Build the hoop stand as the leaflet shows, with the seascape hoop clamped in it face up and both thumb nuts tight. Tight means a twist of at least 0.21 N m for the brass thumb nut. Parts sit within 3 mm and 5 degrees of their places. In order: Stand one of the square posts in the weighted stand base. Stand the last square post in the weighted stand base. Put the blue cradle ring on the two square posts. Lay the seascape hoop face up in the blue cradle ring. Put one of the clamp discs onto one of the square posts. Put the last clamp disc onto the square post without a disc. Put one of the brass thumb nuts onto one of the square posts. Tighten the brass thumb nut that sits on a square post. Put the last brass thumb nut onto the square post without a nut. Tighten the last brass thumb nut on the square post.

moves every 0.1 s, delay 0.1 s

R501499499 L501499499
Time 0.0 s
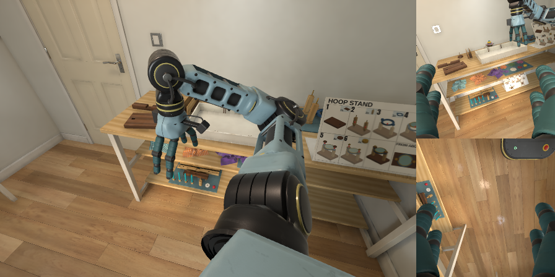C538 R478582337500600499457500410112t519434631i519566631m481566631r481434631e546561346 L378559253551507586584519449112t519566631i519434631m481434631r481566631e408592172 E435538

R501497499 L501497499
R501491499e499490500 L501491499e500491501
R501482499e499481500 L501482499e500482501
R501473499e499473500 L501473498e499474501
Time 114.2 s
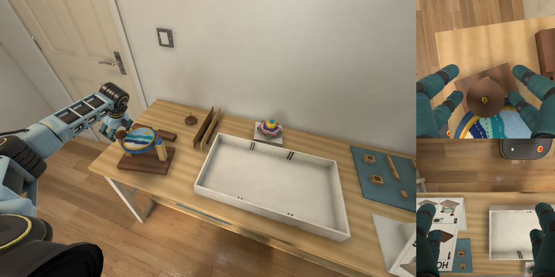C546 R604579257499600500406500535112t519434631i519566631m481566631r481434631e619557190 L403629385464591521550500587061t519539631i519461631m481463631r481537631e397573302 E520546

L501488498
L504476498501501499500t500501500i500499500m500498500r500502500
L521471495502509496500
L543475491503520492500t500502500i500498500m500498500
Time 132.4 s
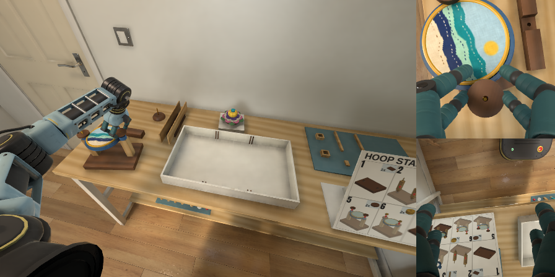C546 R604579257499600500406500535112t519434631i519566631m481566631r481434631e619557190 L403626385461591515537500593030t519523631i519478631m481473632r481527632e399572304 E520546

L500507499
L500505499
L500503499
hold
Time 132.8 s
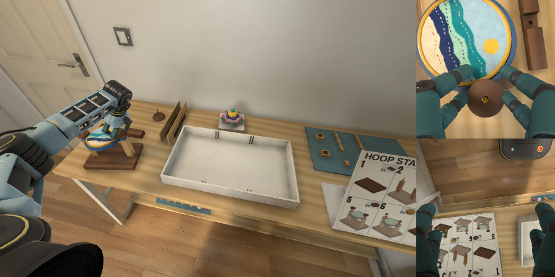C546 R604579257499600500406500535112t519434631i519566631m481566631r481434631e619557190 L403628385461591515537500593030t519523631i519478631m481473632r481527632e400573304 E520546

hold
Lt500506500i500493500m500536484r500464484
Lt500516500i500483500m500527489r500474489
Lm500525490r500476490
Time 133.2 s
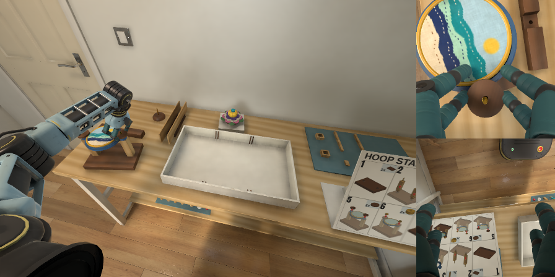C546 R604579257499600500406500535112t519434631i519566631m481566631r481434631e619557190 L403629385461591516537500593037t519527632i519474631m481473632r481527632e400573304 E520546

Lm500523490r500478490
Lm500521491r500479491
Lm500519493r500481493
Lm500517494r500483495
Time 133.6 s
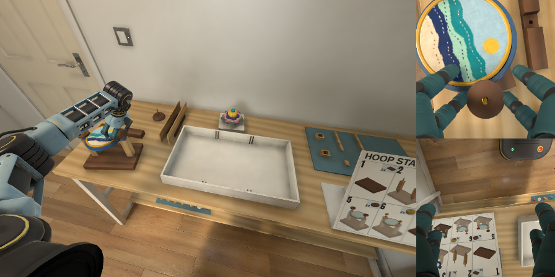C546 R604579257499600500406500535112t519434631i519566631m481566631r481434631e619557190 L403629385461591516537500593061t519539631i519461631m481472630r481527630e400573304 E520546

Lm500515495r500485496
Lm500513496r500487497
Lm500511497r500490497
Lm500510498r500492498
Lm500508498r500494499
Lm500506499r500496499
Lm500504500r500497500
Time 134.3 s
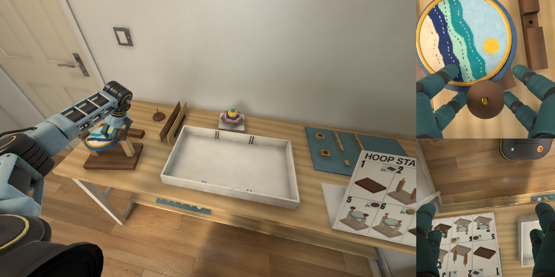C546 R604579257499600500406500535112t519434631i519566631m481566631r481434631e619557190 L403629385461591516537500593062t519539631i519461631m481472630r481528630e400573304 E520546

Lm500502500r500499500
Lm500499500r500501500
Lm500498501r500502501
Lm500496501r500504501
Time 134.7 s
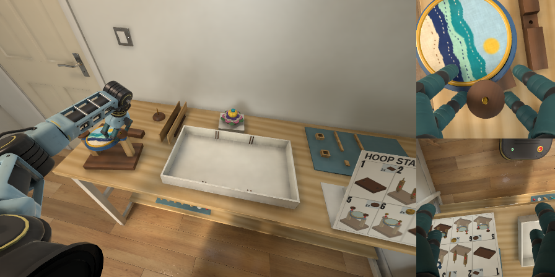C546 R604579257499600500406500535112t519434631i519566631m481566631r481434631e619557190 L403629385461591516537500593062t519539631i519461631m481470630r481530630e400573304 E520546

Lm500494501r500506501
Lm500493500r500507500
Lm500494500r500506500
hold
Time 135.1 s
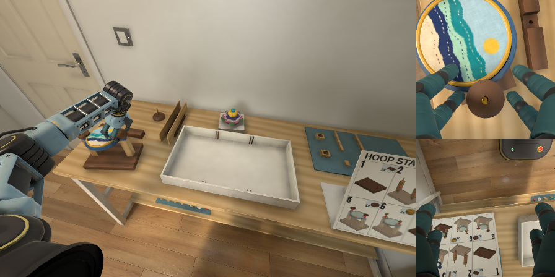C546 R604579257499600500406500535112t519434631i519566631m481566631r481434631e619557190 L403629385461591516537500593062t519539631i519461631m481464631r481536631e400573304 E520546

L500497498
L501488498501500500500
L504478497503500498500t500495500i500505500m500504500r500496500
L518478493509501489500
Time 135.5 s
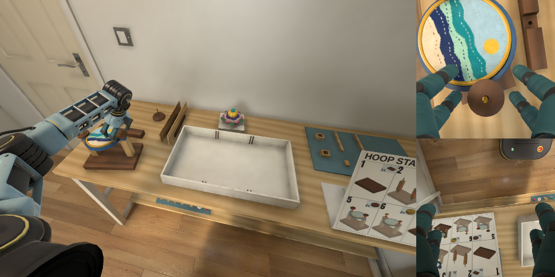C546 R604579257499600500406500535112t519434631i519566631m481566631r481434631e619557190 L403627385461591516537500593062t519539631i519461631m481462631r481538631e399573304 E520546

L535485486515502480500t500495500m500505500r500495500
L552496480514501474500t500495500i500505500m500505500r500495500
L562503477507499473500t500497499i500504499
L564508478495497476500t500492498i500513498m500512498r500488498
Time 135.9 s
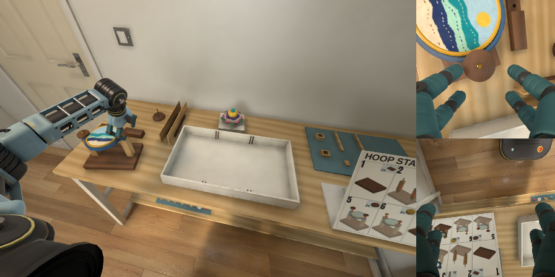C546 R604579257499600500406500535112t519434631i519566631m481566631r481434631e619557190 L413623382476593528537482591051t519533631i519466631m481467631r481534631e392569297 E520546

L561510481486497481500t500496499i500505499m500505499r500495499
L550509486482497487500t500491498i500513497m500513497r500487497
L537506489483498491500t500503501i500496501m500496501r500504501
L522502492
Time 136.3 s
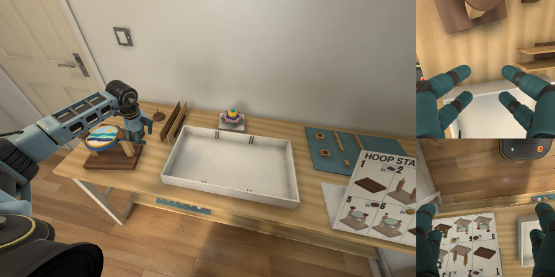C546 R604579257499600500406500535112t519434631i519566631m481566631r481434631e619557190 L434626375498599516529485595031t519524629i519477629m481477629r481523629e395572299 E520546

hold
L503500497498500499500
hold
hold
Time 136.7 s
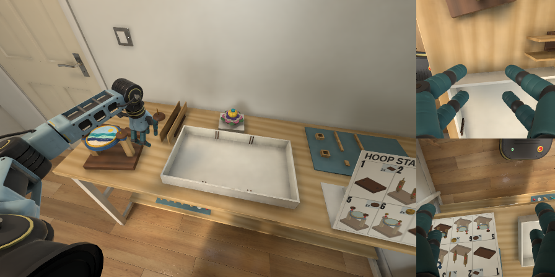C546 R604579257500600500406500535112t519434631i519566631m481566631r481434631e619557190 L438626373501600509528491596044t519530631i519470631m481471631r481530631e398574302 E520546

hold
L500499499 B501500498
B505499492
B511497484
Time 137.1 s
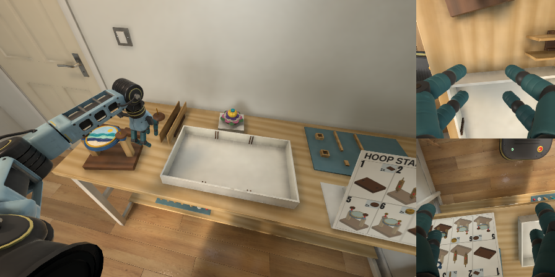C546 R604579257499600500406500535112t519434631i519566631m481566631r481434631e619557190 L438627373501600509528491596044t519530631i519470631m481470631r481530631e399574303 E520546

B517495476
B522494467
B527492459
B532490451
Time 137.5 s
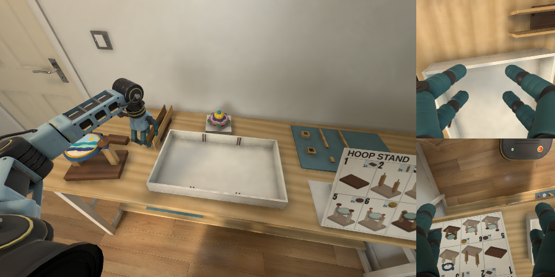C546 R604579257500600500406500535112t519434631i519566631m481566631r481434631e619557191 L439626374501600509528491596044t519530631i519470631m481470631r481530631e397575300 E520546

B537489444
B541488438
B544486433
B547484428
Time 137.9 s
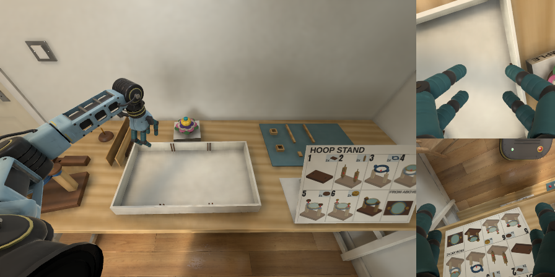C546 R604578257500600500406500535112t519434631i519566631m481566631r481434631e618557192 L439627374501600509528491596044t519530631i519470631m481470631r481530631e396575299 E520546

B550483423
B552483419
B553482417
B554482416
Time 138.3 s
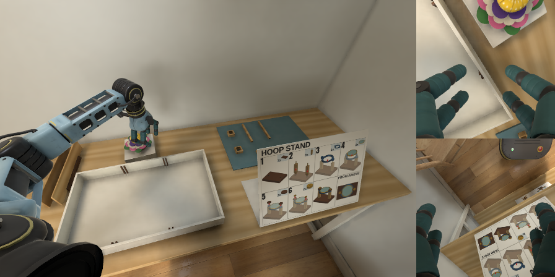C546 R604579257500600500406500535112t519434631i519566631m481566631r481434631e618557191 L439627373501600509528491596044t519530631i519470631m481470631r481530631e395574297 E520546

B555482416
B555482416
B554482417
B553482419
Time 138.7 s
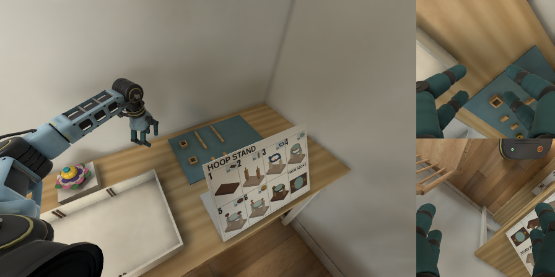C546 R604578257500600500406500535112t519434631i519566631m481566631r481434631e618557191 L439627373501600509528491596044t519530631i519470631m481470631r481530631e395574297 E520546

B551483422
B548485426
B545486431
B541487437
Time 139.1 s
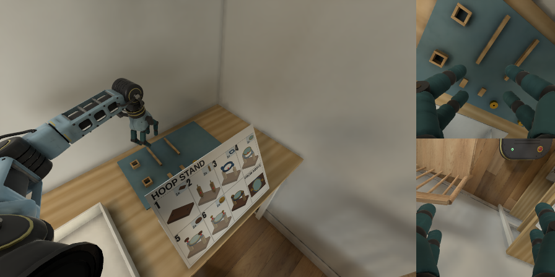C546 R603579257499600500406500535112t519434631i519566631m481566631r481434631e617557191 L438626373501600508528492596044t519530631i519470631m481470631r481530631e395574297 E520546

B537488443
B533490449
B529492456
B524493465
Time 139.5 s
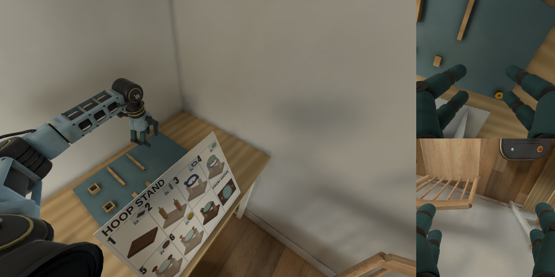C546 R603579257499600500406500535112t519434631i519566631m481566631r481434631e618558190 L438626373501600509528491596044t519530631i519470631m481470631r481530631e396574299 E520546

B518495473
B512497481
B506498490
hold
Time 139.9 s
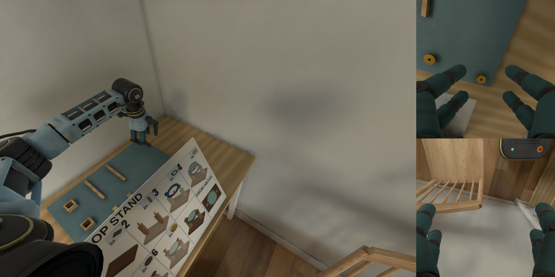C546 R603579257499600500406499535112t519434631i519566631m481566631r481434631e618558190 L438626373501600509528491596044t519530631i519470631m481470631r481530631e397574301 E520546

hold
hold
hold
hold
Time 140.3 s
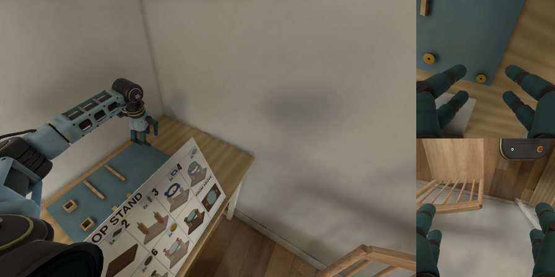C546 R604579257499600500406500535112t519434631i519566631m481566631r481434631e619557190 L438626373501600509528491596044t519530631i519470631m481470631r481530631e399574303 E520546

hold
hold
hold
L508508496500502500500
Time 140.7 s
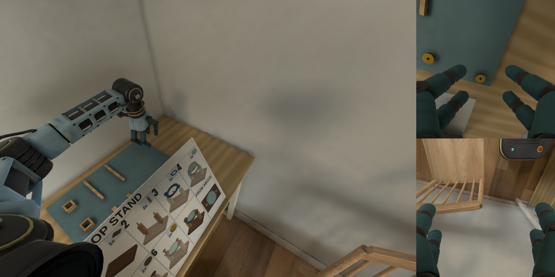C546 R604579257499600500406500535112t519434631i519566631m481566631r481434631e618557190 L438626373501600509528491596044t519530631i519470631m481470631r481530631e399574303 E520546

L517519493500504500500
L530533488499506501500
L539543484499508501500
L544547482499509501500
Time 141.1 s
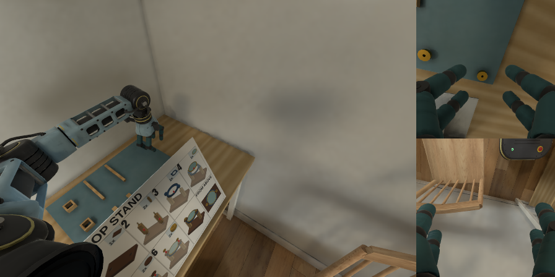C546 R604579257499600500406500535112t519434631i519566631m481566631r481434631e619557190 L445633371501600508532492594044t519530631i519470631m481470631r481530631e400577303 E520546

L543546482500509501500
L535538485500508500500
L526528488500506500500
L515516493
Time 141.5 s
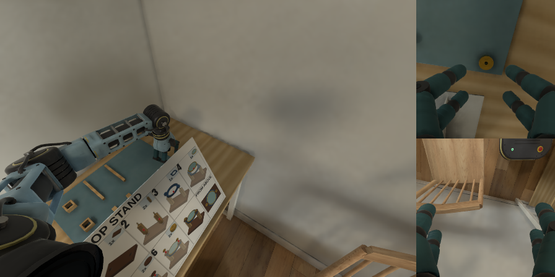C546 R604579257499600500406500535112t519434631i519566631m481566631r481434631e618557190 L456647366500600507541493591044t519530631i519470631m481470631r481530631e406584304 E520546

L507507496
hold
hold
hold
L499510501497503500500
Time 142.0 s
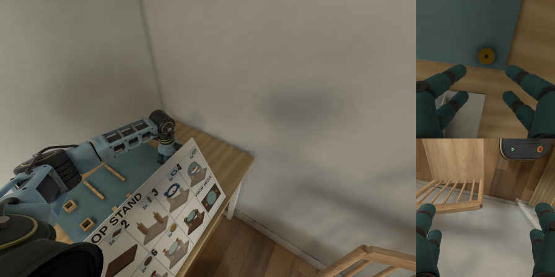C546 R604579257499600500406500535112t519434631i519566631m481566631r481434631e618557190 L460651365501600507543493590044t519530631i519470631m481470631r481530631e409586305 E520546

L499520502495505501500
L500529502494505501500
L500531501495504501500
L500529500
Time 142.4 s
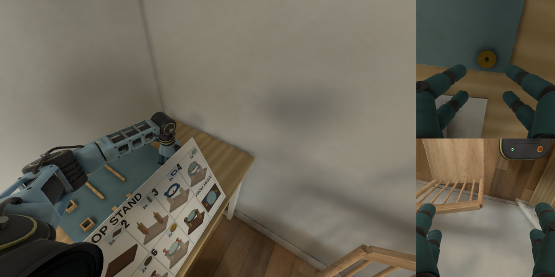C546 R604579257499600500406500535112t519434631i519566631m481566631r481434631e618557190 L460656365500600502547498588044t519530631i519470631m481470631r481530631e412588306 E520546

L499524499
L499515499
hold
hold
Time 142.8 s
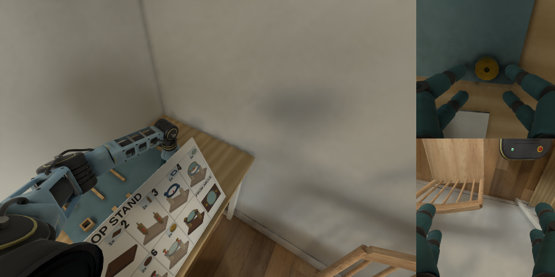C546 R603579257499600500406500535112t519434631i519566631m481566631r481434631e618557190 L460665365500600499549501587044t519530631i519470631m481470631r481530631e416590306 E520546

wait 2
L500500500
L500500501t500494500i500506500m500506500r500494500
Lt500488500i500512500m500512500r500488500
Lt500488500i500512500m500512500r500488500
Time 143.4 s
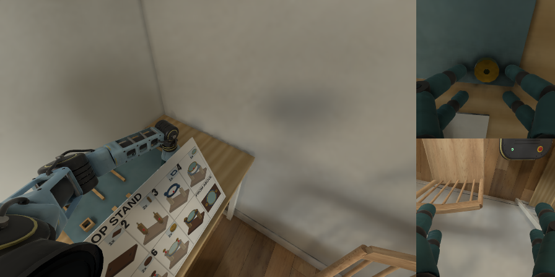C546 R604579257499600500406500535112t519434631i519566631m481566631r481434631e618557190 L460665365500600500549500587044t519530631i519470631m481470631r481530631e416591306 E520546

Lt500492500r500491500
Lt500497499i500506498m500506498r500494498
Lt500492497i500514495m500511496r500489496
Lt500488495i500520492m500516493r500485493
